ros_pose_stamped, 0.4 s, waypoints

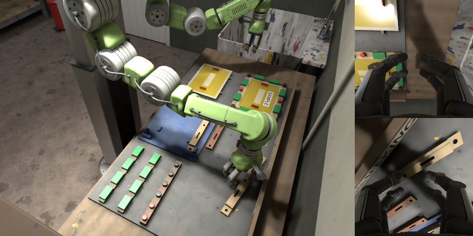R 615 -242 61, 0 0 -100, -68 -73 0, 44, tips 19 -30 147, 18 30 147, -18 30 147, -18 -30 147. L 455 413 152, 0 0 -100, 0 100 0, 24, tips 18 20 146, 18 -20 147, -18 -20 147, -18 20 147. Base. Camera 628 -740 813, -31 62 -72, 89 45 0
right_pose: {position: {x: 0.6154, y: -0.2422, z: 0.0609}, orientation: {x: -0.930, y: 0.367, z: 0.002, w: 0.001}}
right_gripper: {position: 0.0438}
right_thumb: {thumb_x: 0.0186, thumb_y: -0.0299, thumb_z: 0.1465}
right_index: {index_x: 0.0184, index_y: 0.0298, index_z: 0.1467}
right_middle: {middle_x: -0.0184, middle_y: 0.0299, middle_z: 0.1466}
right_ring: {ring_x: -0.0184, ring_y: -0.0304, ring_z: 0.1466}
left_pose: {position: {x: 0.4554, y: 0.4127, z: 0.1523}, orientation: {x: 0.002, y: 1.000, z: 0.001, w: 0.001}}
left_gripper: {position: 0.0240}
left_thumb: {thumb_x: 0.0184, thumb_y: 0.0199, thumb_z: 0.1465}
left_index: {index_x: 0.0184, index_y: -0.0200, index_z: 0.1468}
left_middle: {middle_x: -0.0184, middle_y: -0.0200, middle_z: 0.1468}
left_ring: {ring_x: -0.0184, ring_y: 0.0201, ring_z: 0.1469}
base: {forward: 0.0000, left: 0.0000, turn_left: 0.000}

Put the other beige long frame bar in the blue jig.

right_pose: {position: {x: 0.6254, y: -0.2546, z: 0.0606}, orientation: {x: -0.735, y: 0.678, z: 0.000, w: 0.003}}
right_gripper: {position: 0.0289}
right_thumb: {thumb_x: 0.0186, thumb_y: -0.0240, thumb_z: 0.1454}
right_index: {index_x: 0.0184, index_y: 0.0225, index_z: 0.1456}
right_middle: {middle_x: -0.0184, middle_y: 0.0225, middle_z: 0.1455}
right_ring: {ring_x: -0.0184, ring_y: -0.0230, ring_z: 0.1455}
left_pose: {position: {x: 0.4551, y: 0.4129, z: 0.1524}, orientation: {x: 0.002, y: 1.000, z: 0.001, w: 0.001}}
left_gripper: {position: 0.0242}
left_thumb: {thumb_x: 0.0184, thumb_y: 0.0199, thumb_z: 0.1472}
left_index: {index_x: 0.0184, index_y: -0.0203, index_z: 0.1470}
left_middle: {middle_x: -0.0184, middle_y: -0.0203, middle_z: 0.1470}
left_ring: {ring_x: -0.0184, ring_y: 0.0200, ring_z: 0.1470}
base: {forward: 0.0001, left: 0.0000, turn_left: 0.000}
